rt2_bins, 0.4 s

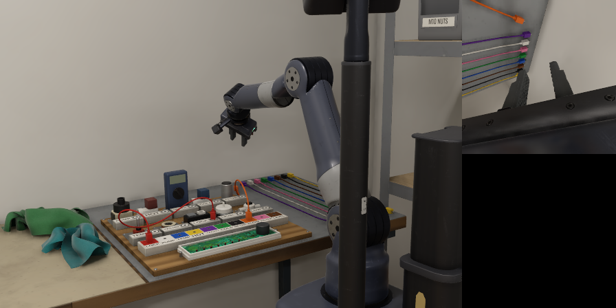R 695 -140 201, 58 -42 -69, 81 41 43, 34. Base. Camera -724 911 547, 79 -57 -22, -59 -81 -3

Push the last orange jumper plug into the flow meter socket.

0 168 104 84 79 156 185 177 128 128 128
